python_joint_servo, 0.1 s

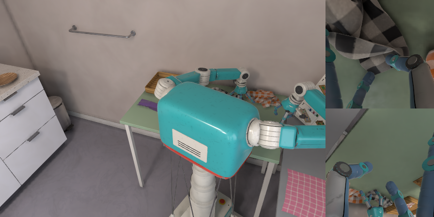R joints 59 67 -47 116 97 -82 -47, 414 -222 167, 1 33 -94, -29 91 31, 32, tips 0 -23 123, 90 0 114, 0 23 123, -96 0 108. L joints 79 14 -72 37 82 -80 -131, 594 98 19, 0 -1 -100, 98 20 0, 27, tips 0 21 123, 92 0 112, 0 -20 123, -95 0 110. Torso joints 426. Base. Camera -735 -467 1095, 55 55 -62, 65 -75 -9
right.servo_j([1.038, 1.173, -0.818, 2.029, 1.696, -1.433, -0.822])
right.gripper.move(0.032)
right.move_thumb(0.000, -0.023, 0.123)
right.move_index(0.090, 0.000, 0.114)
right.move_middle(0.000, 0.023, 0.123)
right.move_ring(-0.096, 0.000, 0.108)
left.servo_j([1.380, 0.246, -1.263, 0.650, 1.427, -1.389, -2.281])
left.gripper.move(0.027)
left.move_thumb(0.000, 0.021, 0.123)
left.move_index(0.092, 0.000, 0.112)
left.move_middle(0.000, -0.020, 0.123)
left.move_ring(-0.095, 0.000, 0.110)
torso.move(0.426)
base.move(0.000, 0.000, 0.000)

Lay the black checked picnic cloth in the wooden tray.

right.move_thumb(0.000, -0.024, 0.123)
right.move_index(0.094, 0.000, 0.110)
right.move_middle(0.000, 0.022, 0.123)
left.servo_j([1.378, 0.241, -1.262, 0.639, 1.426, -1.385, -2.287])
left.move_thumb(0.000, 0.020, 0.123)
left.move_index(0.096, 0.000, 0.108)
left.move_ring(-0.096, 0.000, 0.109)
